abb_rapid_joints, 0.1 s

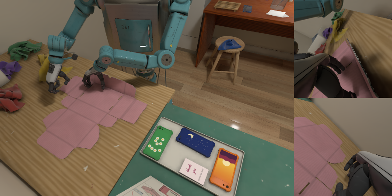R joints 29 40 -18 121 24 -97 46, 487 -303 75, -5 2 -100, 96 -29 -6, 24, tips 16 20 107, 16 74 108, 6 44 74. L joints 48 -7 -60 88 39 -73 -28, 405 -168 32, 20 -1 -98, 5 100 0, 66, tips 15 -6 124, 21 -87 125, 4 -87 125. Torso joints 271. Base. Camera 979 289 664, -63 -19 -75, -22 97 -6
T_ROB_R: MoveAbsJ [28.7,40.4,-18.4,121.3,24.3,-97.0,46.3], vmax, fine, tool0;
T_ROB_R: g_MoveTo 24.2;
T_ROB_R: Set_thumb [15.9,19.9,106.6];
T_ROB_R: Set_index [16.4,74.5,107.7];
T_ROB_R: Set_middle [6.1,43.8,74.5];
T_ROB_L: MoveAbsJ [47.9,-6.6,-60.3,88.3,38.8,-73.5,-28.2], vmax, fine, tool0;
T_ROB_L: g_MoveTo 65.9;
T_ROB_L: Set_thumb [15.0,-6.1,124.3];
T_ROB_L: Set_index [20.9,-87.0,125.3];
T_ROB_L: Set_middle [4.1,-87.0,125.1];
Set_torso [271.3];
Set_base [0.0,0.0,0.0];

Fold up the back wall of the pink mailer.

T_ROB_R: MoveAbsJ [30.3,39.7,-19.1,118.7,24.1,-96.0,45.4], vmax, fine, tool0;
T_ROB_R: g_MoveTo 24.4;
T_ROB_R: Set_thumb [15.9,19.7,106.7];
T_ROB_R: Set_index [15.7,74.1,107.9];
T_ROB_R: Set_middle [6.1,44.0,74.7];
T_ROB_L: MoveAbsJ [48.2,-6.5,-61.4,88.3,37.9,-72.3,-27.7], vmax, fine, tool0;
T_ROB_L: g_MoveTo 65.6;
T_ROB_L: Set_thumb [15.5,-6.9,124.2];
T_ROB_L: Set_index [21.5,-86.6,125.0];
T_ROB_L: Set_middle [4.2,-87.3,124.8];
